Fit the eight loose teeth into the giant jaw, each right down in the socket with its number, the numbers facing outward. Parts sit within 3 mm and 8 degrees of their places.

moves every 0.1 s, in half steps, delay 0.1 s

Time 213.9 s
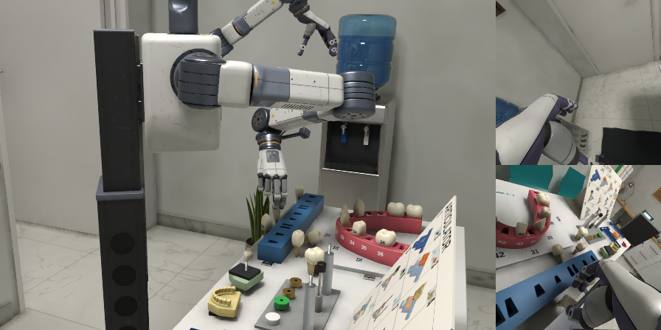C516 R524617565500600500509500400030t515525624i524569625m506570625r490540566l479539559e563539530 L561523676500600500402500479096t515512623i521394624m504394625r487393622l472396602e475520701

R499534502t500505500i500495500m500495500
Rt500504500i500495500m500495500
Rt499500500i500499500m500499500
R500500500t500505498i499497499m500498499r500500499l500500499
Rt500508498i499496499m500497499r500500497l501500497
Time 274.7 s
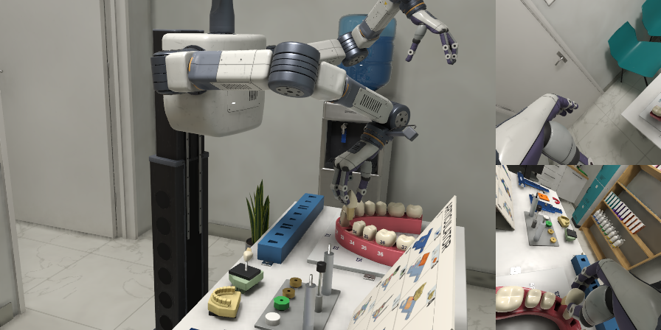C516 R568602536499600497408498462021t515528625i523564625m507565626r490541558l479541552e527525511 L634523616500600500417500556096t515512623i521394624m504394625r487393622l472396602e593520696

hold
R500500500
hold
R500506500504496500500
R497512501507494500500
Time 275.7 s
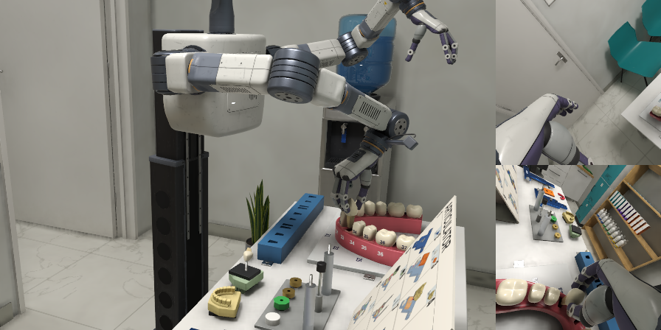C516 R568607536500600500409500459021t515529625i523564625m507565626r490541558l479541552e527527511 L634523616500600500417500556096t515512623i521394624m504394625r487393622l472396602e593520696

R500518500
R500522500
R502526501
R502530501
R502530501
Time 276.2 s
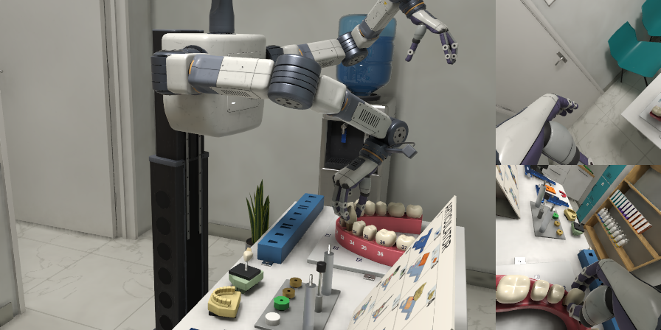C516 R568613536500600500409500459021t515528625i523564625m507565626r490541558l479541552e528530512 L634523616500600500417500556096t515512623i521394624m504394625r487393622l472396602e593520696

R500526500
R500518500
R500510500
hold
R500502500
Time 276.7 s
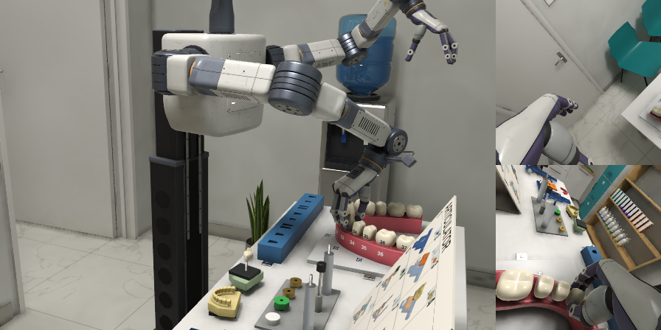C516 R568617536500600500409500459021t515529625i523564625m507565626r490541558l479541552e528534513 L633523616500600500417500556096t515512623i521394624m504394625r487393622l472396602e593520696

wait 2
Rt500504499i500498499m500497499
R500504500t500501500i500500501m500500501
R500500500t500498500i500502500m500502500
R500494500t500496500i500504500m500504500
R500480500t500494499i500507499m500506499r500500502l500500502
R500466500i500504500r500498503l500500503
R500456500t500498500m500502500r500499506l500500503
R500456500l501498503
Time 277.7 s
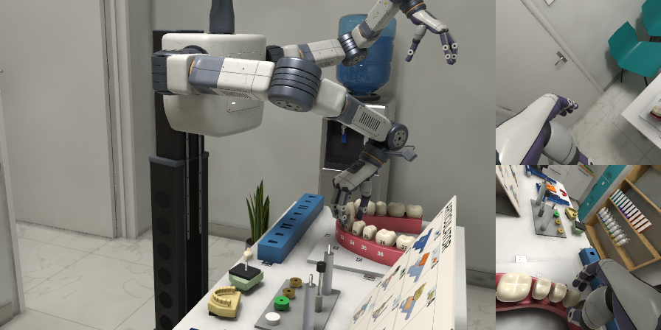C516 R568613536500600500409500459034t515522624i524571625m507571625r490540560l478541555e528532512 L634523616500600500417500556096t515512623i521394624m504394625r487393622l472396602e593520696

R500470500t500501500m499500500l501498503
Rr500500502l500499503
Rr500500502
hold
R500500500
Rt500499500i500502500m500499500
Rt500492502i499511502m500492496
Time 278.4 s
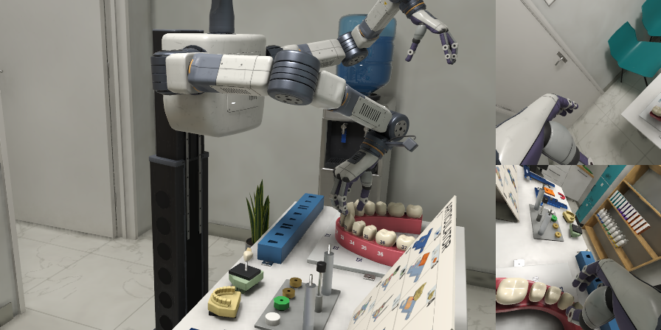C516 R568608536500600500409500459033t515523624i524571625m506571625r490540566l478540559e527528511 L634523616500600500417500556096t515512623i521394624m504394625r487393622l472396602e593520696

Rt500480502i496523502m499476477
Rt500471499i494526499m500476462l501499501
Rt500474497i494522496m500486462
Ri495512496m501495477
Rm501498490
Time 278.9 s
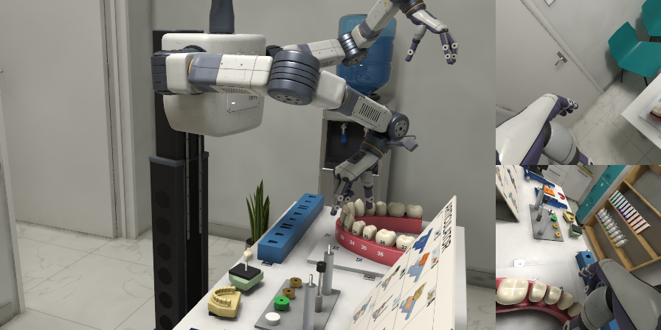C516 R568608536500600500409500459068t515491624i517603625m506545583r490540566l479539560e527528511 L634523616500600500417500556096t515512623i521394624m504394625r487393622l472396602e593520696

Rm500499494
Ri500501500m500500496
hold
R489498498500494500500t500509501i500489502
R463494491500482500500
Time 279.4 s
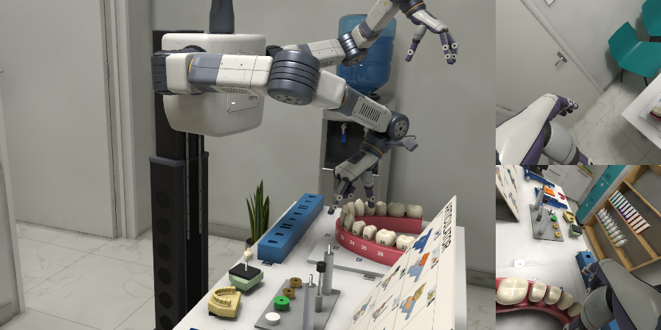C516 R568608536500600500409500459071t515488623i515605624m506543575r490540566l479539560e527528511 L634523616500600500417500556096t515512623i521394624m504394625r487393622l472396602e593520696

R434494485500468500500t500508501
R407502480499456502500
R394512478499450502500t500507501i500493501m500500498r500500498l500501498
R390518477499448502500t500502500i500498500m500500499r500501500l500501500
R391522478499448502500i500501500r500500501
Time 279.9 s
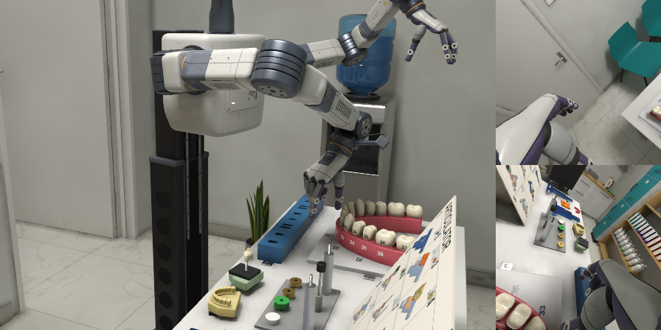C516 R549609532500600500427500432052t515501625i515591626m506543574r490540565l479539559e519523501 L633523616500600500417500556096t515512623i521394624m504394625r487393622l472396602e593520696

R390526480498448503500m500500501r500500501l500500501e460484466
R391528478498448503500e460492469
R391532478496448502500e466496472
R393536479497450501500e466510472
R399542481499452502500e466530475
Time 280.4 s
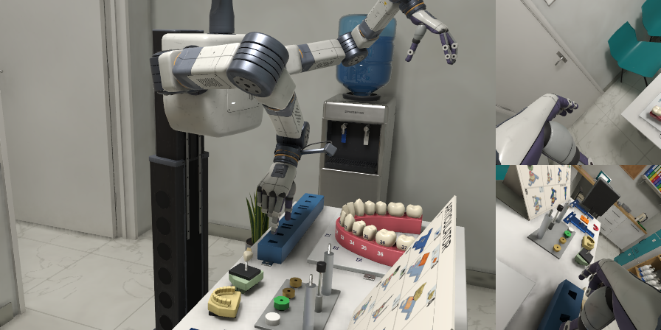C516 R522615526500600498464498407054t515499624i515594626m506543574r490540566l478539560e508521492 L634523616500600500417500556096t515512623i521394624m504394625r487393622l472396602e593520696

R414546483499458502500e459552468
R439546489499470502500e466560475
R464538494500482500500e477550484
R485522498e489528495
Re497514498
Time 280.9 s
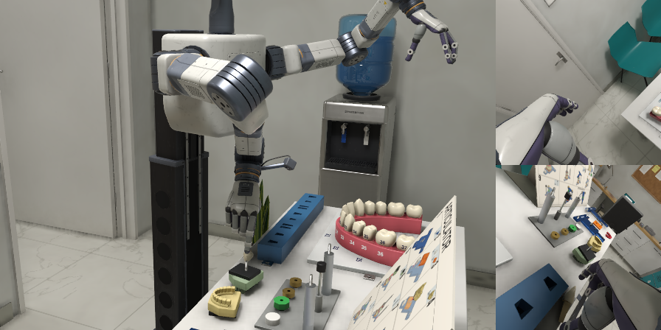C516 R505626523500600498490498401054t515499624i515594626m506543574r490540566l478539560e500531486 L633523616500600500417500556096t515512623i521394624m504394625r487393622l472396602e593520696

hold
hold
R497516501497500501500
R496532502t500505500i500496500
R496538502
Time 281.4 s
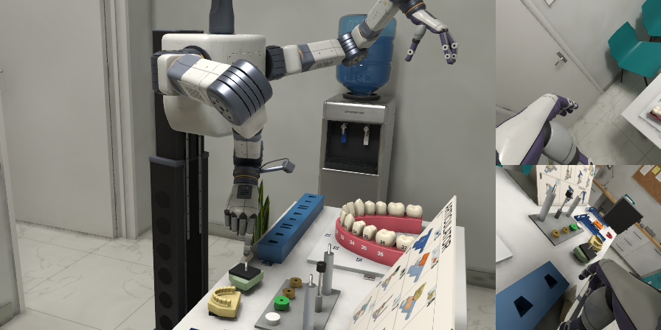C516 R505628524499600497490496401054t515500624i515594626m506543574r490540566l478539560e500533486 L633523616500600500417500556096t515512623i521394624m504394625r487393622l472396602e593520696

R500534500t500505500i500496500
R500520500t500504500i500496500
R500508500t500501500i500499500
Rt500506500i500495500m500500498r500500498l501500499
Rt500506500i500495500m500500497r500500497l501500497
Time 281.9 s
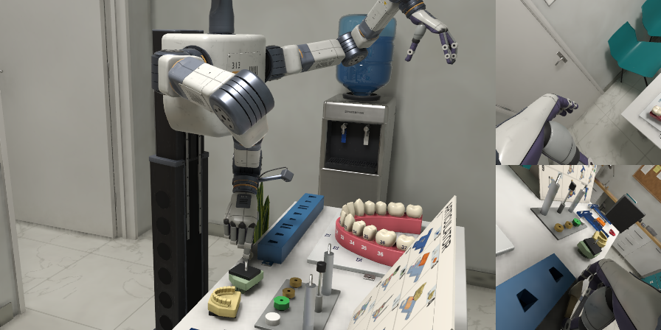C516 R505633524500600497490497401046t515505624i515589626m506543574r490540566l478539560e501538487 L633523617500600500417500556096t515512623i521394624m504394625r487393622l472396602e593520696

Rt500507500i500495500m500500497r500500497
Rt500508500i500495500m500500497r500500497l500500497
Rt501508500m500500497r500500497
Rm500500497l500500498
Rm500500497r500501498l500501498
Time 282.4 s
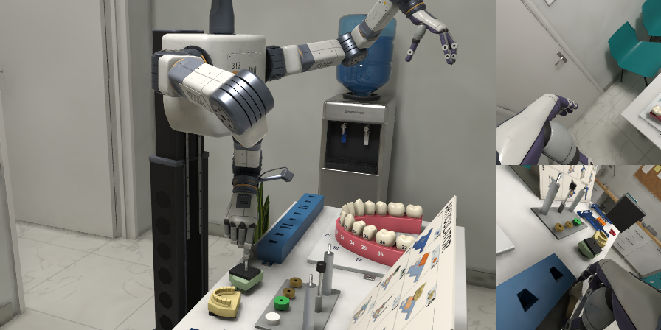C516 R505633524500600497490497400045t515505624i515587625m506544569r490540561l479540556e501538487 L634523617500600500417500556096t515512623i521394624m504394625r487393622l472396602e593520696

hold
R499504497
R499502497
hold
R499500497
R501496498
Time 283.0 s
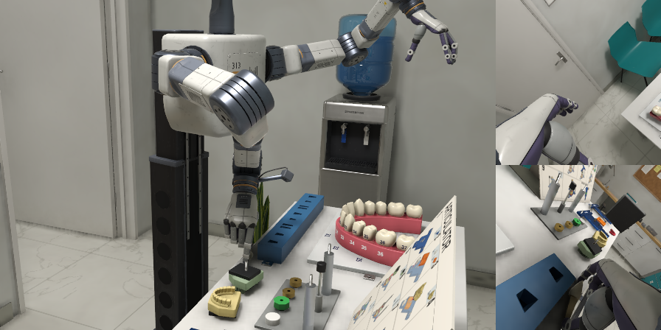C516 R505633524500600497490497400045t515505624i515587625m506543567r490541560l478541554e501538487 L634523616500600500417500556096t515512623i521394624m504394625r487393622l472396602e593520696

R501490498
R500482500
R500478500i501494500m500501500r500501499
R500474500
R500478500
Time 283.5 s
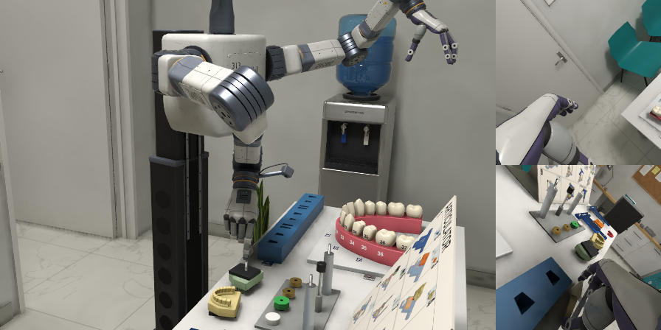C516 R505629524500600496490496401044t515506624i515588625m506544567r490542559l478541554e500536486 L634523616500600500417500556096t515512623i521394624m504394625r487393622l472396602e593520696

hold
R500496500t500506500i500495500
Rr500500501
Rt500505500m500499501l500500501
R500498500i500496500
R507482500m500500502r500499501
R520464503499498497500t500504500r500499502l501499501
